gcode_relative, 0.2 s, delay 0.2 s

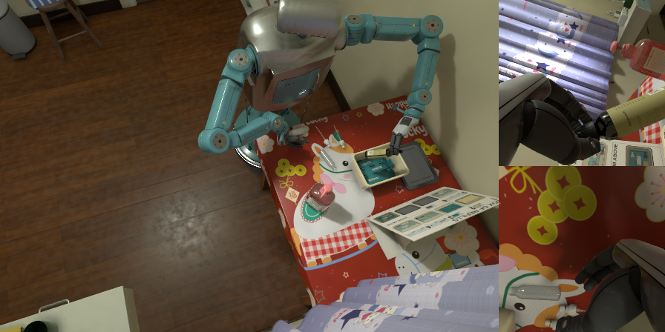R 359 -36 782, 49 83 -27, -25 -17 -95, 49, tips 15 15 125, 21 79 126, 4 78 125. L 578 243 922, 63 -26 -73, -24 83 -50, 17, tips 15 -31 125, 21 -64 125, 4 -62 125. Base. Camera 834 -537 2061, -34 17 -93, 39 92 3

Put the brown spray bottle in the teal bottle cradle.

T1 G91 G1 X-10.2 Y-0.2 Z-2.5 A-3.7 B7.2 C-2.3 S48.9
T2 G91 G1 X5.4 Y6.0 Z-8.8 A-3.6 B3.4 C6.5 S1.9
